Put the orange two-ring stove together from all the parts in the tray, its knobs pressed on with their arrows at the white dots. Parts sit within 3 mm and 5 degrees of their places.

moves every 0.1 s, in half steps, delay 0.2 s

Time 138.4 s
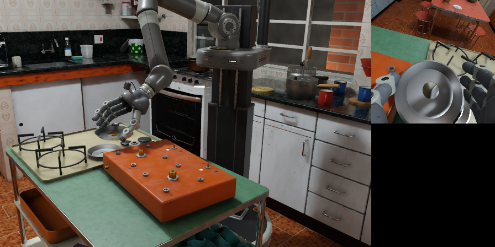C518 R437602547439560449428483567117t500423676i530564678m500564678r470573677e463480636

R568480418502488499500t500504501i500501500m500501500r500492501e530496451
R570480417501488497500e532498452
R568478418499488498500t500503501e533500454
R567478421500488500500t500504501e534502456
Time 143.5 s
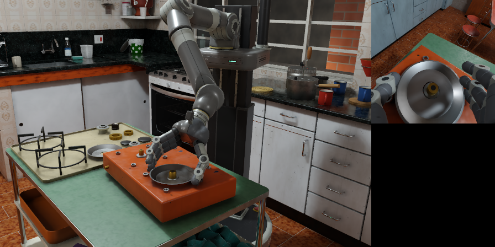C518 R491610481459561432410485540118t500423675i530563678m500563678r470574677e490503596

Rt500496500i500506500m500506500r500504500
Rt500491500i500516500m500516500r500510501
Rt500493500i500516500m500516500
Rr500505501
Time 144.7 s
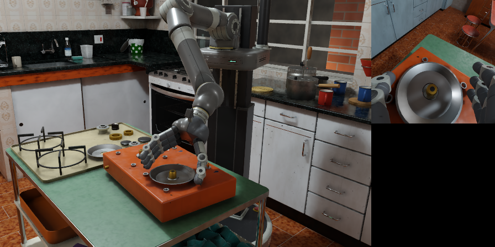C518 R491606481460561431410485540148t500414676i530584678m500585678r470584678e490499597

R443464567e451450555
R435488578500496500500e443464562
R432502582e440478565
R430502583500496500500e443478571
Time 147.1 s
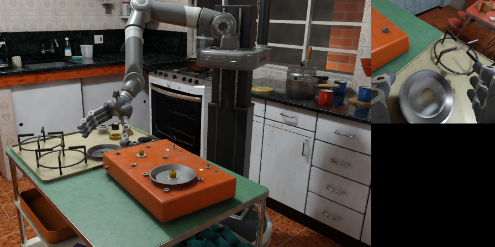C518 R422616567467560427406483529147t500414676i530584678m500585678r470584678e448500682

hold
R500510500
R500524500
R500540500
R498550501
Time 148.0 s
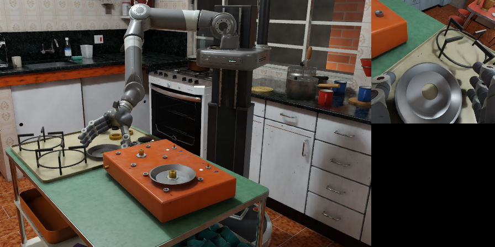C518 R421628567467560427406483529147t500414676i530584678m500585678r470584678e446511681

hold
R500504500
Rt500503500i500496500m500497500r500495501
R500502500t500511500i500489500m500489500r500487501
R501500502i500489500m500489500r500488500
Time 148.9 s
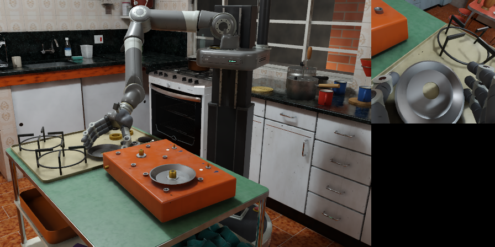C518 R422628567467560427406484529127t500422676i530571678m500572679r470574678e446511682

Rt500503501i500498500m500498500r500494501
Rt500509501i500496500m500496500r500492501
Rt500511502i500494501m500494501r500492501
R500496500
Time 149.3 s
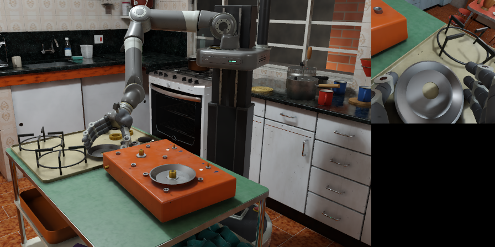C518 R422628567467560427406484529128t500420676i530570678m500571678r470573678e446511681

R500480500t500509501i500496500m500496500r500491501
R501458497r500489501
R509430490i500498500m500498500
R520412479500502500500t500508501r500488501
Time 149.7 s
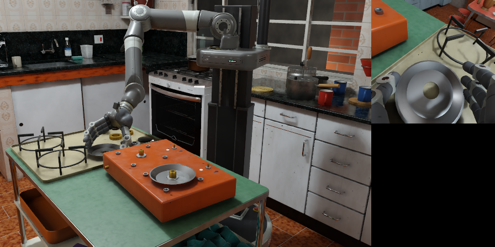C518 R422625567467560427406483529118t500423677i530564678m500565679r470574678e446507681

R536416461502504499500
R550430443502506499500
R562454429502506499500
R569470425500506500500
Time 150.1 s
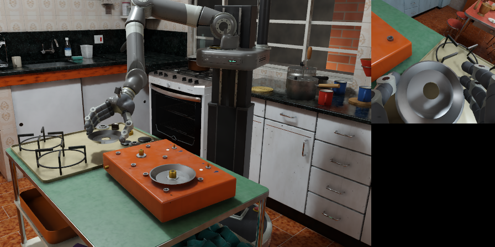C518 R427608561465560428407483531117t500424676i530563678m500564679r470574677e450489672

R572480423500508500500t500507501r500490502
R572484423502508499500e527488407
R572486423502508499500
R572484421500508500500t500506501
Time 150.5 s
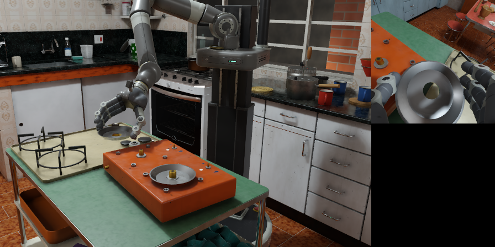C518 R440602547462560430408484536117t500424676i530563679m500564679r470574677e454484657

R572488421500508500500
R569498426502506499500m500501500
R552510447502504499500
R532518467500504500500t500505501i500501500
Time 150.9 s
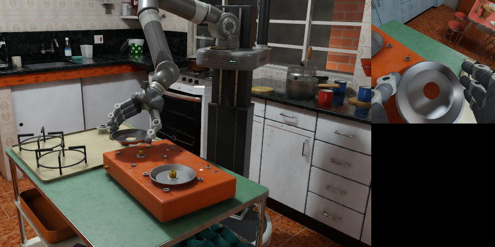C518 R457599527458561433410484542117t500424676i530563679m500564679r470575677e463483633

R512514487t500506501r500488501
R503504497
Rt500507501i500499500m500499500
Rr500490501
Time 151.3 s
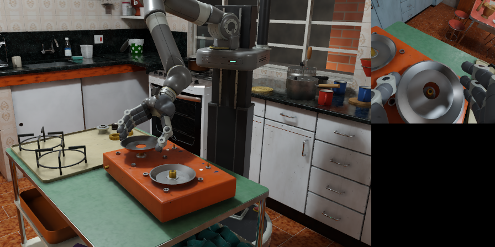C518 R463602521456561434412484544118t500423676i530563679m500564679r470574677e466486627

Rt500507501i500499500m500500499
R498506501t500506501i500501500m500501500r500491502
R498514501499500503500t500505501
R500524500t500504501i500502500m500502500r500492502e490528497
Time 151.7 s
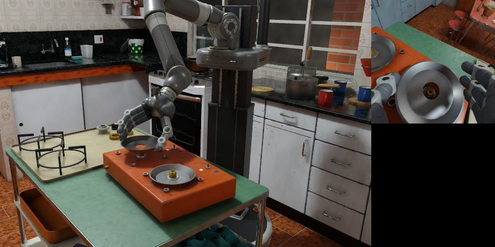C518 R463602521457561434411484544117t500423676i530562679m500564678r470574677e466486627

R501530502
R499526503t500507501i500499500m500499500r500489501
R500520500t500508501r500488501
R500514500t500509501
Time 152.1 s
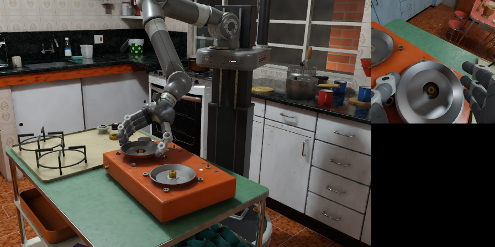C518 R463608521456561434412483544119t500423676i530564679m500565678r470574678e464492626

R500512500
Rr500490501
Rt500507501
Rt500506501r500490501
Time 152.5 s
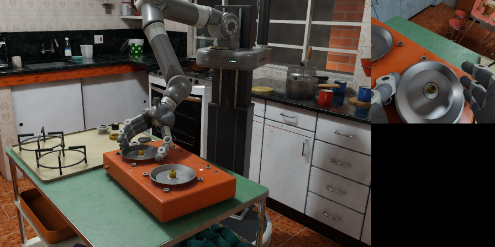C518 R463610521456561434412483544118t500423676i530563679m500564678r470574677e464494625

Rt500505501i500501500r500490502
Rt500504501m500501500r500493501
Rt500501500i500501500m500501500r500498500
Rt500499500r500501500
Rt500498500i500502500m500502500r500502500
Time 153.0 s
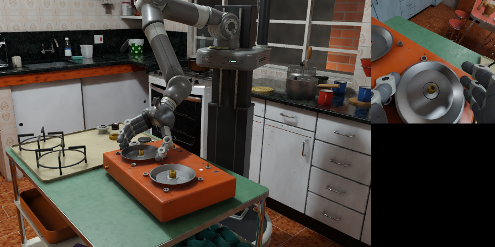C518 R463610521456561434412483544118t500423676i530563679m500565678r470574677e464494625

Rt500497500i500504500m500504500r500503500
Rt500496500i500505500m500505500r500504500
Rt500491500i500517500m500515500r500510501
Rt500492500i500516500m500516500
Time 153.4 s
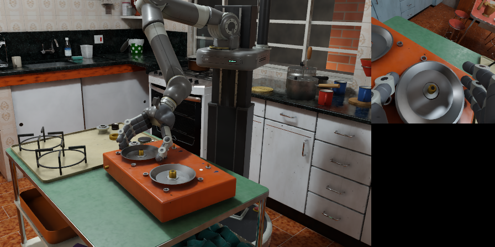C518 R463610521456561434412483544125t500420675i530566679m500568679r470578677e464494625

Ri500514499r500504501
Rt500495500m500505499
Rt500497500
Rt500499500r500499500
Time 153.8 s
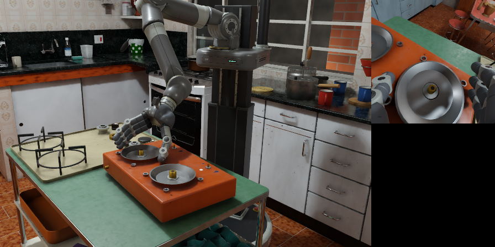C518 R463610521456561434412484544148t500412676i530583678m500584678r470585678e464494625

R500500500r500499500
R500488500
R500472500
R502464499t500502500
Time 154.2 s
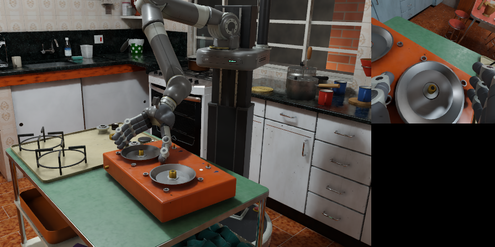C518 R463609521456561434412484544149t500411676i530584678m500584678r470584678e464493625

R500466500
R500482500t500502500
R500494500
hold
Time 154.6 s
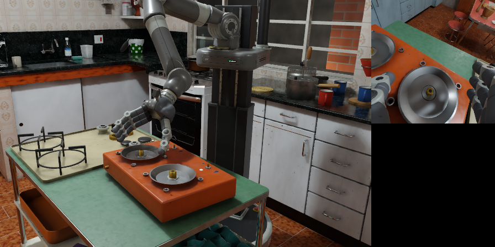C518 R463603521456561434412483544147t500413676i530584678m500584678r470584678e465487627

hold
R500480500t500509500i500492500m500491500r500492500
R497460503t500512500i500488500m500488500r500488500
R486448525500502500500t500511500i500488500m500488500r500488500e500454532
R475452551501506502500t500508500i500489500m500488500r500489500e495450547
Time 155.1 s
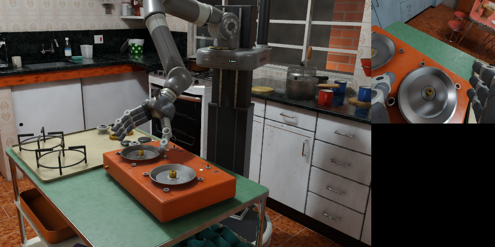C518 R463600521456561434412483544138t500417676i530580678m500579678r470580678e466483628

R460476572501508502500t500506500i500488500m500488500r500488500e490464549
R453504582503508501500t500505500i500488500m500488500r500488500e482484551
R451518587503510503500t500506500i500488500m500488500r500488500e477498550
R452520589503510503500t500508500i500488500m500488500r500488500e477502550
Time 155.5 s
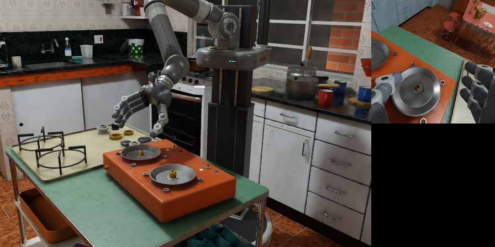C518 R458592531453560436413482547116t500427676i530567678m500566678r470567678e465476635

R454518588503510503500t500509500i500488500m500488500r500488500e480502551
R452518589503510503500t500510500i500488500m500488500r500488500
R452520589502510504500t500511500i500495500m500495500r500495500
R452520589502510504500t500511500i500495500m500495500r500495500
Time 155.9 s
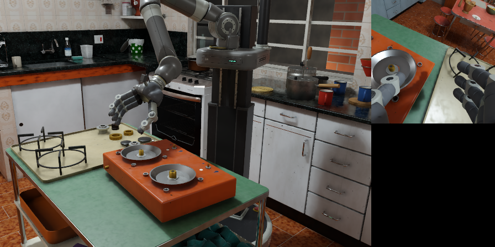C518 R446597553447561441418479553091t500435676i530550678m500550678r470551678e459476650

R454520588503510503500t500511500i500497500r500496500
R454518588503510503500t500510500
R453518586503510501500t500502500i500497500m500497500
R452518589503510503500t500514498i500491499m500491499r500491499e489508558
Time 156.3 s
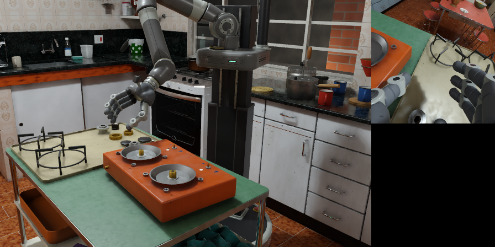C518 R436601573441561446422476558074t500447676i530545678m500544678r470544678e456476662

R452518589503510503500t500505500i500499500m500499500r500499500
R454518588503510503500t500514498i500494499m500495499r500494499
R453518586503510503500t500499500i500504500m500504500r500504500
R453518586502510504500
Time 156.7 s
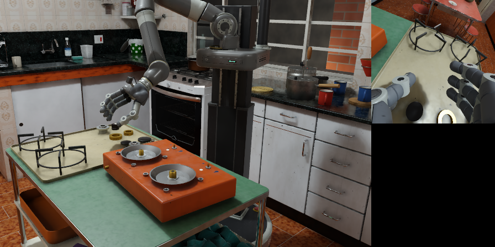C518 R427604590437561452427474563060t500456676i530539678m500539678r470539678e455477672

R452518589502510504500
R452518589503510503500
R455518585503510501500
R457518580503510501500
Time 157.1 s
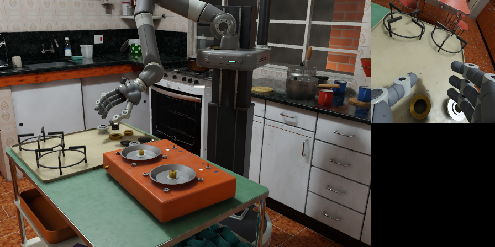C518 R415609612432560458433471568063t500456675i530543678m500542678r470542678e454479686

R466514564503508503500
R476510547
R488504522501502502500
R497500508500502500500
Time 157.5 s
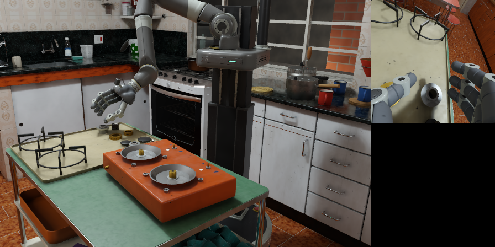C518 R407612628429560464437469571064t500455676i530543678m500542678r470543678e455481694

hold
hold
hold
hold
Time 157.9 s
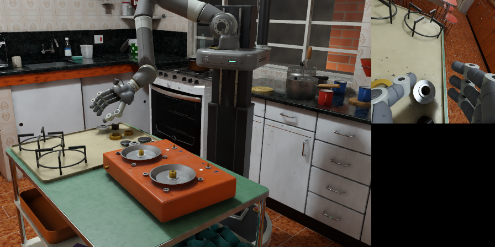C518 R406613630428560464438469572064t500455676i530543678m500542678r470543678e455481694

R499512498
R501528497
R502542499
R502548499
R500542500
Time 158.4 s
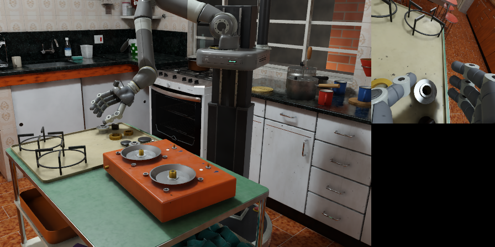C518 R406617630428560464438469572064t500455676i530543678m500542678r470543678e453486694

R500532500
R500516500
hold
hold
